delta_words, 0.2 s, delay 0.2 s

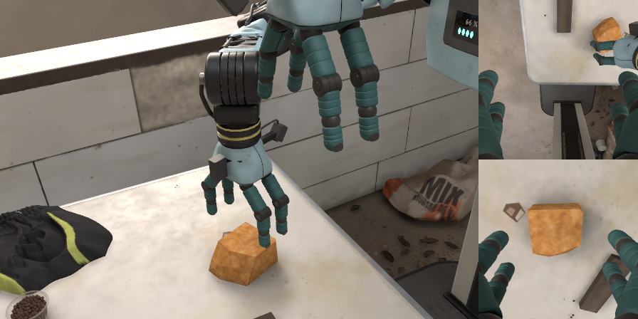R -17 418 538, 0 100 0, 70 0 -71, 95, tips 19 -56 131, 19 56 131, -19 56 131, -19 -56 131. L 59 180 403, 0 100 0, -40 0 92, 112, tips 19 66 131, 19 -66 131, -19 -66 131, -19 66 131. Camera 516, -3 51 86, 100 6 0

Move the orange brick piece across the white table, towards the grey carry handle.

R right 5 down 55 near 1 tipaway 0 open 1t500500500i500500500m500500500r500500500 L right 0
